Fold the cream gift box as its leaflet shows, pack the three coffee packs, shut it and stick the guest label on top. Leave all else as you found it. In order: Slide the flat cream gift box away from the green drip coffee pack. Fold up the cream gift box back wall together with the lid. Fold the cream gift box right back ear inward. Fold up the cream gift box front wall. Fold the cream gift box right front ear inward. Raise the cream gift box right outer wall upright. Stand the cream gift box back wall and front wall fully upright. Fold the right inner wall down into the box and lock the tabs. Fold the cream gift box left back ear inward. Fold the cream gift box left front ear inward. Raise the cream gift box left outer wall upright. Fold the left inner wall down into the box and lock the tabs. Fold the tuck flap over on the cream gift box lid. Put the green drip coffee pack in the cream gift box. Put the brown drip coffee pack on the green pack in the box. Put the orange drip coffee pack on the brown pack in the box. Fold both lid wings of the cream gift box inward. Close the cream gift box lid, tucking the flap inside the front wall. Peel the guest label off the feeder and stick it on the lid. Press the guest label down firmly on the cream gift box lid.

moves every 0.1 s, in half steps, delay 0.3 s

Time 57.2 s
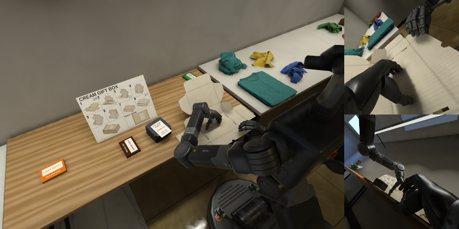C545 R596723430410542512458409505039t516518625i521572626m504573625r487572621l472575610e693705367 L556727449501600502413501450083t516504624i521406626m504404625r488404622l473405607e509681367

R479462537499494497500t498509499
R476470539500498500500t497511499
R474478543t497511498
R472488546t496512498
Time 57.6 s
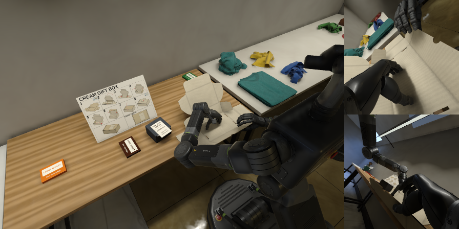C545 R592713435414550500450414501042t517516625i521572626m504573625r487572621l472575610e701704385 L556727449501600502414501450083t517504624i521406626m504404625r488404622l473405607e509681367

R471496548
R472506546t495510498
R475512543t495508498
R480516535t494505499
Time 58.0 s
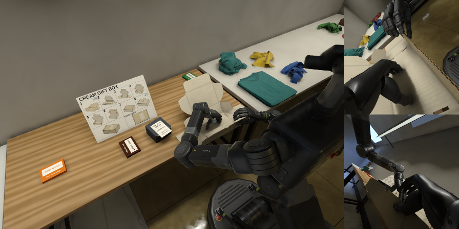C545 R588710442414551500449414500037t517520625i521572626m504573625r487572621l472575610e698706392 L556727449501600502414501450083t516504624i521406626m504404625r488404622l473405607e509681367

R483514525t494502500
R489512515t494499500
R494508510t495498500
Rt495497500
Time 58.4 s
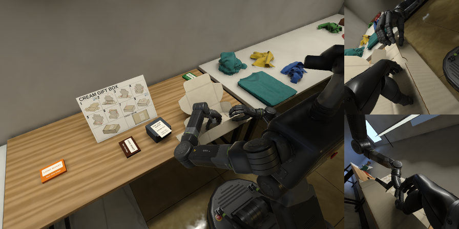C545 R584712449414550500450414500029t516528623i521572626m504573625r487572621l472575610e693708399 L556727449501600502414501450083t516504624i521406626m504404625r488404622l473405607e509681367

Rt495496500
Rt495496500
Rt495495501
Rt495494501
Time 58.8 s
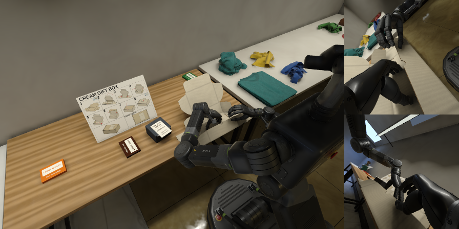C545 R583713450414550500450414500031t515527624i521572626m504573625r487572621l472575610e691709400 L556727449501600502414501450083t516504624i521406626m504404625r488404622l473405607e509681367

R510502499t495494501e513494498
R524496490t496493500
R534492476
R533492461t498494500
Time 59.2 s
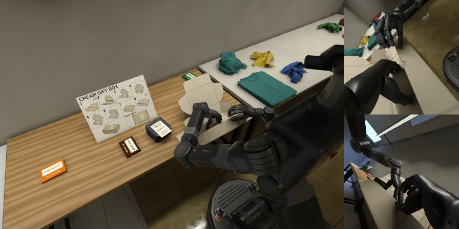C545 R583713450413550500450413500032t514525624i521572626m504573625r487572621l472575610e691709400 L556727449501600502414501450083t516504624i521406626m504404625r488404622l473405607e509681367

R521494466t499496501
Rt500497501
hold
Rt501500500
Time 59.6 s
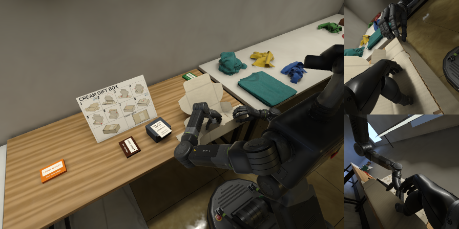C545 R590710443414550500450414500038t512519624i521572626m504573625r487572621l472575610e699706394 L556727449501600502414501450083t516504624i521406626m503404625r488404622l473405607e509681367

Rt500501500
R505504498t500502499
R533514494t500502499
R560524492t500502499
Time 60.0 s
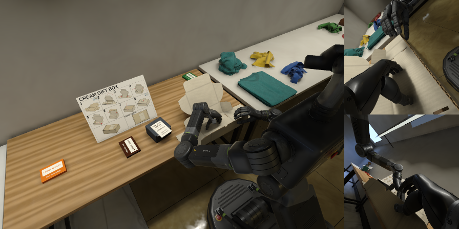C545 R591710443414550500450414500039t514518625i521572626m504573625r487572621l472575610e699706393 L556727449501600502414501450083t516504624i521406626m504404625r488404622l473405607e509681367

R572526502500498500500
R569522516e531482490
R558514528t501501500
R541508533
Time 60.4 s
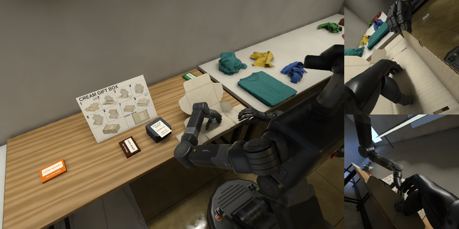C545 R601714442414550500450414500037t514521624i521572626m504573625r487572621l472575610e703703388 L556727449501600502414501450083t516504624i521406626m504404625r488404622l473405607e509681367

R515498534
R491490532
R476484530
R469480531
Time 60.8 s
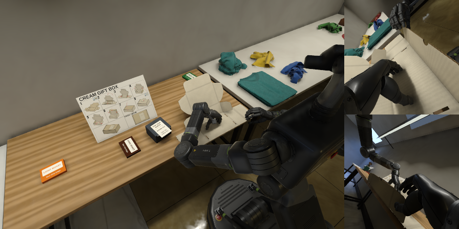C545 R610716448413550500450413500036t515521624i521572626m504573625r487572621l472575610e706701390 L556727449501600502414501450083t516504624i521406626m504404625r488404622l473405607e509681367

R464480528
R459482520
R455484514t499502500e484506528
R451488505
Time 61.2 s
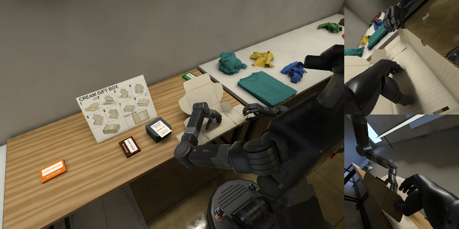C545 R606713453414550499450414500037t516520624i521572626m504573625r487572621l472575610e704703395 L556727449501600502414501450083t516504624i521406626m504404625r488404622l473405607e509681367

R452490496t499503500
R453494489t499504500
R459498484
R465502480
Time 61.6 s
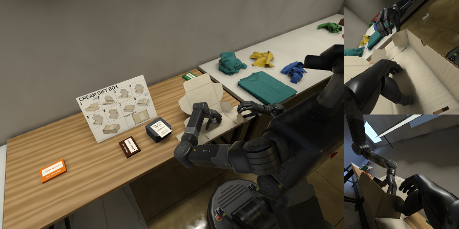C545 R596710455414550499450414500038t515519624i521572626m504573625r487572621l472575610e700705401 L556727449501600502414501450083t517504624i521406626m504404625r488404622l473405607e509681367

R473502482t501502500
hold
R504498509t502501500
R524498523
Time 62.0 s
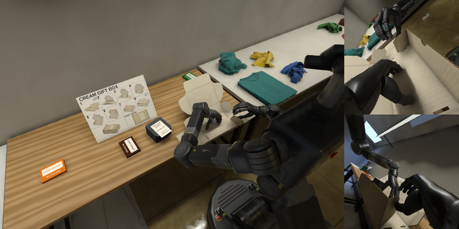C545 R590710451414550500450414500035t514522624i521572626m504573625r487572621l472575610e697706401 L556727449501600502414501450083t516504624i521406626m504404625r488404622l473405607e509681367

R544502527e524488507
R560508520500502500500t501499500
R577514502500510504500
R589522486501520507500t500499500
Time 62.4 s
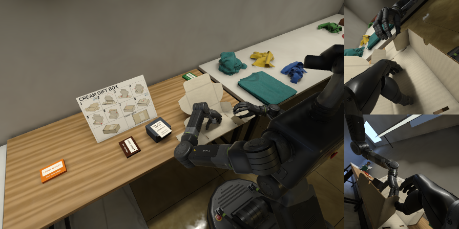C545 R594710454414550500450414500034t515523624i521572626m504573625r487572621l472575610e698705401 L556727449501600502414501450083t516504624i521406626m504404625r488404622l473405607e509681367

R595530478501526510500t500499500
R594538484502528513500
R588556504503534515500e473500414
R570568526504538518500e450514442
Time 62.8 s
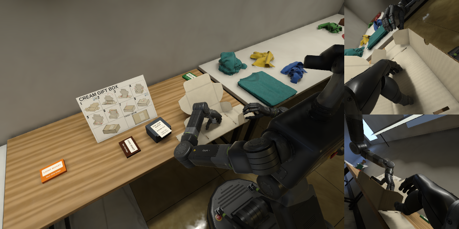C545 R612714453412546510454411505035t515522624i521572626m504573625r487572621l472575610e704703385 L556727449501600502414501450083t516504624i521406626m504404625r488404622l473405607e508681367

R545568546506536517500e437528481
R517554560504528514500e439532514
R489532568502516508500e455528539
R475506560e475518543
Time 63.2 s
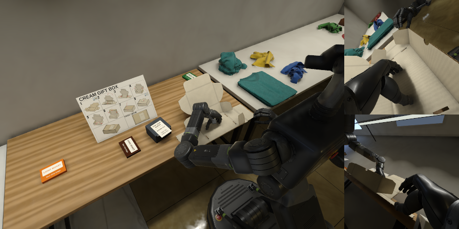C545 R627725457412535533467406512036t515522624i521572626m504573625r487572621l472575610e696705373 L556727449501600502414501450083t516504624i521406626m503404625r488404622l473405607e509681367

R481482538
R491464516498498496500
R492442507497492494500
R485428506495482488500
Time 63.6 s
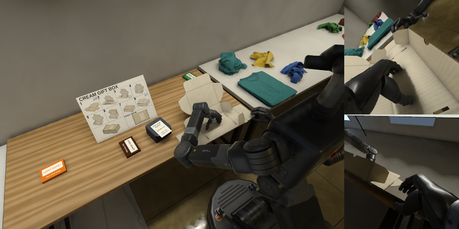C545 R625728469413531540472405513036t515522624i521572626m504573625r487572621l472575610e689709381 L556727449501600502414501450083t517504624i521406626m504404625r488404622l473405607e509681367

R475424507495468481500e577468562
R465424505493460475500t499501500e585458594
R453428501494456474500e575450611
R446432494495458472500e556448617
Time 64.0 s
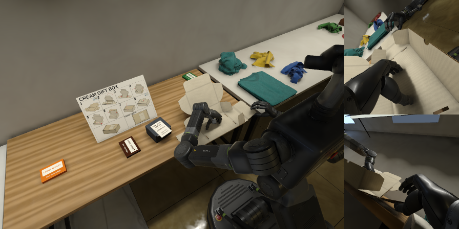C545 R623717469412537531465407512037t515520624i521572626m504573625r487572621l472575610e695707382 L556727449501600502414501450083t516504624i521406626m504404625r488404622l473405607e509681367

R441440490498462471500e538446616
R434446486499468469500t500503500
R428452482501474470500
R423460477503476470500 Lt499495500
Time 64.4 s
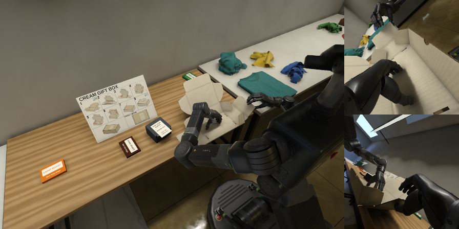C545 R614703468416554503446416502038t515520625i521572626m504573625r487572621l472575610e710697404 L557728449501600502414501450084t516504624i521406626m504405625r488404622l473405607e509681367

R423470474505476471500t500503499
R421478473505476471500
R419488472505478471500t501503499 Lt499496501
R440494480507480476500 Li500499500
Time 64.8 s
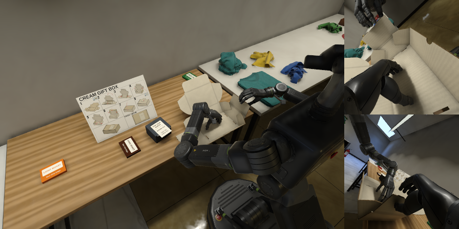C545 R600695463431571489430430488037t515521625i521572626m504573625r487572621l472575610e712687426 L557728449501600502414501450084t516504624i521406626m504405625r488404622l473405607e508681367

R505500507502484492500
R566506533497488505500t500502500
R591516547496494511500
R584526546496498511500e543492469 Lt498497501
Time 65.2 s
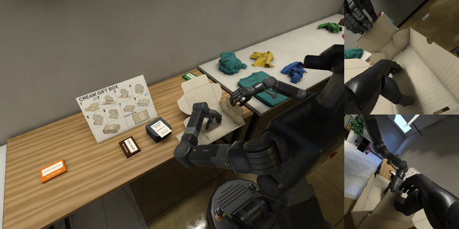C545 R588693458447583483421445474035t516522624i521572626m504573625r487572621l472575610e701682444 L557728449501600502414502450084t517504624i521405626m504405625r488404622l473405607e509681367

R574536544496500511500t500500501
R564538541498500508500t500499500 L495520493
R553528532498500503500t500498500 L495506493t499493500i500502500
R546516528 L494488494t499489501i500504501m500501501
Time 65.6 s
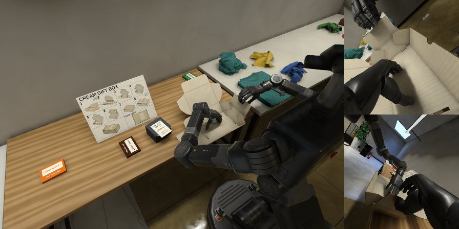C545 R607698467441578478427438473034t515523624i521572626m504573625r487572621l472575610e709680438 L557728449501600502414502450084t517505624i521405626m504405625r488404622l473405607e509681367

R534504521500500500500 L498466496t499489500m501503500
R524500514 L499452497t499504500i500498500m501500500
R513498505 L499466497i500496499m500498500
Lt500507499m500498500
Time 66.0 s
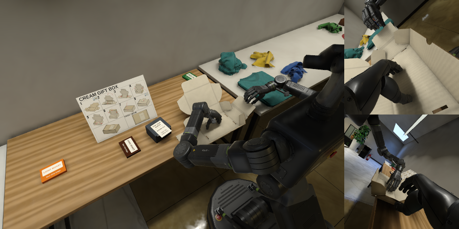C545 R616702473440577478428436474036t515521624i521572626m504573625r487572621l472575610e711681436 L556726449501600501413501450075t516496625i521408626m504405626r488404622l473405607e508681366

hold
hold
R498502512484510496500t500499500i500501500m500501500r500501501l500501500 L504492484495482502500t500502500i500499500m500499500r500499500l499497499
R496504528467522493500t500493500i500507500m500507500r500507501l500507500 L510482471489462503500t500507500i500493500m500493500r500493500l499493497
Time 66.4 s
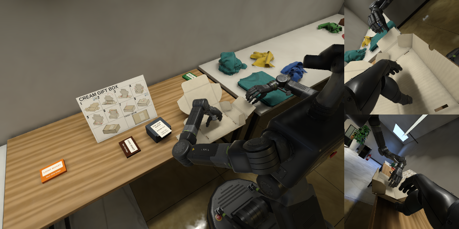C545 R619702474440577478428436474036t515521624i521572626m504573625r487572621l472575610e712680436 L556721449501600501413501450082t515502624i521404625m504404625r488404622l473405607e507679367

R494506535456530489500t500488500i500512500m500512500r500512500l501511500 L511476460485448506500t500510499m500490500r500492500l500492496
R492508539451532489500t500484500i500516500m500516500r500515500l501514499e497492510 L511474456483444506500i500493499r500492500l500494497
R492508542451534489500t500483500i500517500m500517500r500517500l500514497 L511472453483442506500
R494508543450536488500t500482500i500517500m500517500r500517500l500513495 L511472456483440506500
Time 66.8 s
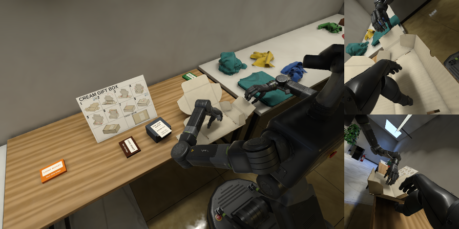C545 R618703479440575471423436496049t515515624i521579626m504579625r487579622l472582610e711680437 L558718444499600494427496432096t515509624i521397625m504398626r488398622l472399604e505679363

R493508540450534488500t500483498i500513499m500516500r500514500l500510496 L511474456483440506500
R493508540450534488500t500490498i500509498r500509499l500508496 L510474455483440506500
R493508540451534486500r500506499l499507496 L510472455481440505500
R492508539452534487500l499504498 L510472455481440505500
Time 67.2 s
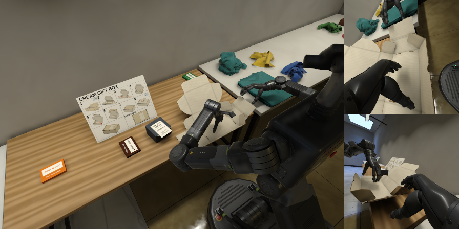C545 R617705487438567459422449536094t515492624i521601626m504601626r487601622l473598606e710678439 L560713434499598482461483410096t515512623i521394624m504394625r488394622l472396602e504679361

R492510539450534488500r500502500 L511476456483442506500
R490512538450536488500 L509482457483442506500e509494526
R483514539452534487500 L505504466484446505500e496482523
R473518535454532488500 L498526478486454504500e491478516
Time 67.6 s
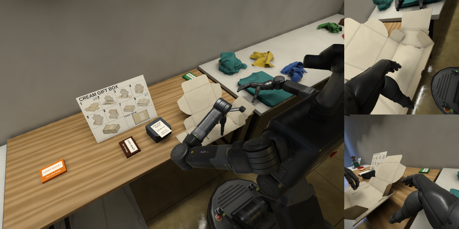C545 R615707495434558453429471564096t515488623i521605624m504606625r487606621l472603603e710677441 L562708426505596472497472404096t515512623i521394624m504394625r488394622l472396602e505679362

R457526524465524492500 L489550499490472501500e496492502
R443530511478516494500 L485560514
R442530501489508496500 L484558521
R451522497 L486548520
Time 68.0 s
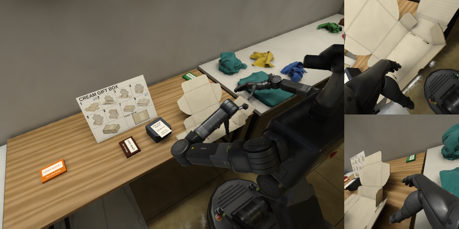C545 R610711503426547451447504584096t515488623i521605624m504606625r487607621l472605602e706674446 L562712421513593465532463413096t515512623i521394624m504394625r488394622l472396602e505677366

R472514496 L491534511502500501500
R490504497 L498524503
L501520498
L501522494m500496500
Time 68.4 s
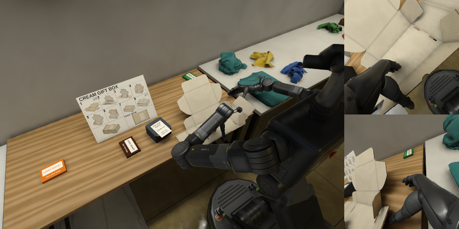C545 R600716503425545451449509586096t515488623i521605624m504606625r487607621l472605602e699678448 L560722425513593465532463413096t515512623i521394624m504395625r488394622l472396602e506679364

R498498499 Lm501494500
Lt501497501m501493501
L499518493m501492501
Lt501496502m501491501
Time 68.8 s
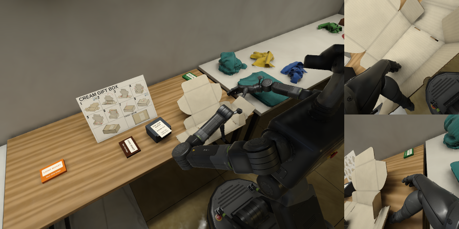C545 R600716503425546452450509586096t515488623i521605624m504606625r487607621l472605602e699678448 L560723425512594468533466412096t515515622i521394624m503398624r488394622l472396602e506680364

Lt500495502m501489501
hold
Lt500493502m501488500
R496500502 Lm502487499
Lt501494502m502486499
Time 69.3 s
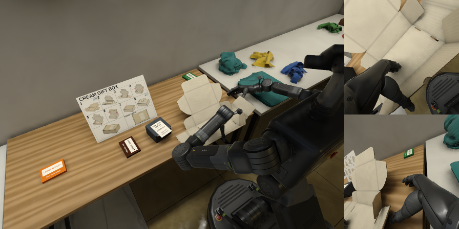C545 R600716503425546452450509586096t515488623i521605624m504606625r487607621l472605602e699678448 L560723425511594468533466412096t515515622i521394624m503398625r488394622l472396602e506680364

R496500502 Lm502485499
Lm502484499
hold
Lt500494502m502483498
hold
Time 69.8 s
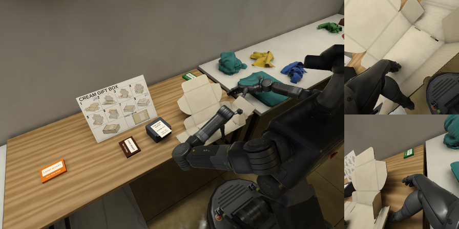C545 R600716503425546452450509586096t515488623i521605624m504606625r487607621l472605602e699678449 L560723425511594469533467412096t515513623i521394624m504398626r488394622l472396602e506680364

Lm502482497
Re492524486
Re483544474 Lm502481497
Re476552470 Lt500494502m502481496
Re473548471 Lm502480496
R496500502500500500500e466548471 Lm502480496
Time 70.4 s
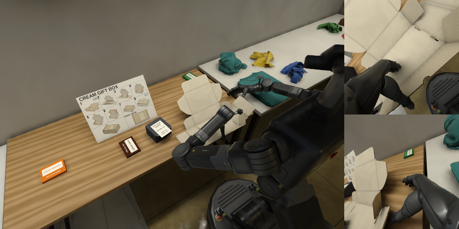C545 R600716503425546452450508586096t515488623i521605624m504606625r487607621l472605602e698679448 L560723425511594469533467412096t515513623i521394624m504397626r488394622l472396602e506680364

Re459546470 Lm502479496
Re455544470 Lm502479495
Re450542471 Lm502478495
Re444540473
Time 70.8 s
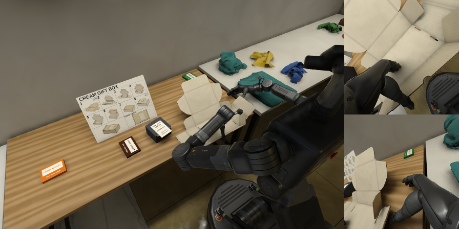C545 R600716503425546452450508586096t515488623i521605624m504606625r487607621l472605602e690692440 L560723425511594469534467412096t515512623i521394624m504396626r488394622l472396602e506680364

Re439536474 Lm502478495
Re433532476 Lm502477494
Re429526478
Re444516485 Lt501495501
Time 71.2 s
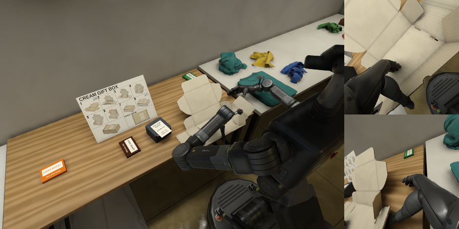C545 R600716503425546452450508586096t515488623i521605624m504606625r487607621l472605602e679700435 L560723425511594469534467412096t515512623i521394624m504396626r488394622l472396602e506680364

Lm502477494
R498502503
Lt500498501m502476494
hold
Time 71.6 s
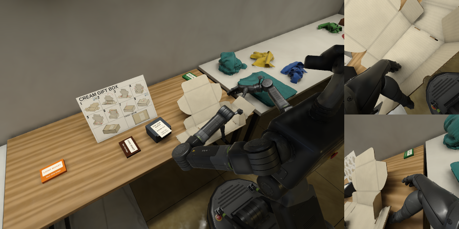C545 R600716503425546452450508586096t515488623i521605624m504606625r487607621l472605602e669704432 L560723425511594468533467412096t515511623i521394624m504395625r488394622l472396602e506680364

hold
Lt500496501
hold
Lm501476494
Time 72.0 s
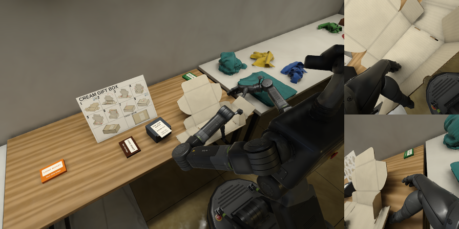C545 R600716503425546452450508586096t515488623i521605624m504606625r487607621l472605602e668704432 L560723425511594469534467412096t515512623i521394624m504395625r488394622l472396602e506680364

hold
Lt499498500
R495500502496500500500
R480492495483500502500
R462486490469498506500
R449486485458498506500 L498520499m502475493
R446492481453500506500 Lt500499500
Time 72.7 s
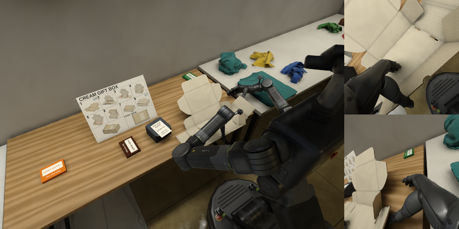C545 R600715503425545451450510586096t515488623i521605624m504606625r487607621l472605602e667703432 L560723425511594469534467412096t515509623i521394624m504396625r488394622l472396602e506680364

R449496476453502506500
R451502470458502506500
R447502468468500505500
R444500461478496506500t501500500e485506489 Lt500499500
